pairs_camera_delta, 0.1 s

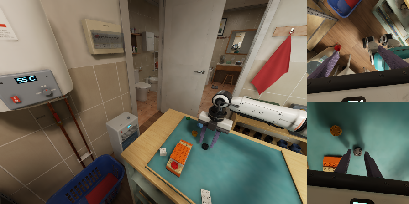R 282 215 542, 0 88 48, 77 30 -56, 42. L -330 172 52, 0 88 48, 94 -16 29, 128. Base. Head -20 29. Camera 500, 0 -88 -48

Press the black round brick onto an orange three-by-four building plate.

R: position x=+0 y=+4 z=+2 rotation rx=+0.0 ry=+0.4 rz=+0.2 | L: position x=+0 y=+0 z=+0 | head pan=+0.1 tilt=+0.0
